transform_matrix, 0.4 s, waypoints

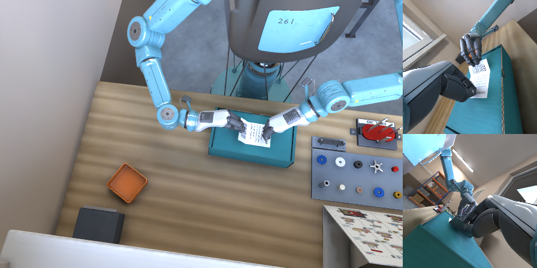R 396 -187 107, 19 76 -62, 13 61 79, 0, tips 16 40 123, 21 51 124, 4 51 124. L 419 -98 92, 9 -25 -96, -33 91 -27, 0, tips 14 -44 123, 18 -51 125, 4 -49 124. Base. Camera 713 -330 969, -33 3 -94, 8 100 0
right matrix: -0.974 0.128 0.188 0.396 0.227 0.606 0.763 -0.187 -0.016 0.785 -0.619 0.107; gripper: 0.000; thumb: 0.016 0.040 0.123; index: 0.021 0.051 0.124; middle: 0.004 0.051 0.124
left matrix: -0.940 -0.330 0.088 0.419 -0.341 0.906 -0.250 -0.098 0.003 -0.265 -0.964 0.092; gripper: 0.000; thumb: 0.014 -0.044 0.123; index: 0.018 -0.051 0.125; middle: 0.004 -0.049 0.124
base: 0.000 0.000 0.000

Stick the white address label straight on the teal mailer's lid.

right matrix: -0.974 0.131 0.186 0.396 0.227 0.607 0.762 -0.189 -0.013 0.784 -0.620 0.111; thumb: 0.015 0.039 0.123; index: 0.021 0.052 0.124; middle: 0.004 0.052 0.124
left matrix: -0.938 -0.336 0.088 0.421 -0.348 0.907 -0.239 -0.098 0.000 -0.255 -0.967 0.082; thumb: 0.016 -0.054 0.118; index: 0.021 -0.042 0.121; middle: 0.004 -0.046 0.123
base: 0.001 0.000 -0.001
